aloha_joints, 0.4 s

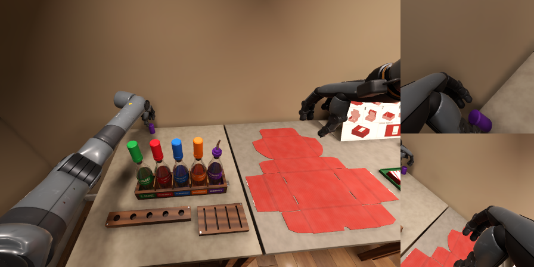R joints 87 111 -63 140 94 -60 43, 484 -238 363, 5 1 -100, 97 24 5, 45, tips 16 16 124, 26 78 125, 6 78 124, -13 40 66. L joints 50 37 -23 52 43 -55 8, 779 377 93, 5 0 -100, -100 0 -5, 43, tips 17 -17 124, 26 -76 125, 6 -76 125, -13 -40 66. Torso joints 690. Base. Head 8 41. Camera 134 11 603, 75 10 -66, 13 -99 0
[0.874, 0.647, -0.407, 0.906, 0.743, -0.960, 0.143, 0.45, 0.017, -0.017, 0.124, 0.026, -0.076, 0.125, 0.006, -0.076, 0.125, -0.013, -0.040, 0.066, 1.519, 1.942, -1.105, 2.450, 1.637, -1.054, 0.758, 0.47, 0.016, 0.016, 0.124, 0.026, 0.078, 0.125, 0.006, 0.078, 0.124, -0.013, 0.040, 0.066, 0.690, 0.000, 0.000, 0.000, 0.131, 0.719]

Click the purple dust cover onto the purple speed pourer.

[0.866, 0.643, -0.408, 0.905, 0.734, -0.942, 0.149, 0.45, 0.017, -0.017, 0.124, 0.026, -0.076, 0.125, 0.006, -0.076, 0.125, -0.013, -0.040, 0.066, 1.518, 1.941, -1.106, 2.449, 1.637, -1.054, 0.757, 0.47, 0.016, 0.016, 0.123, 0.026, 0.078, 0.125, 0.006, 0.078, 0.125, -0.013, 0.040, 0.066, 0.690, 0.000, 0.000, 0.000, 0.133, 0.720]
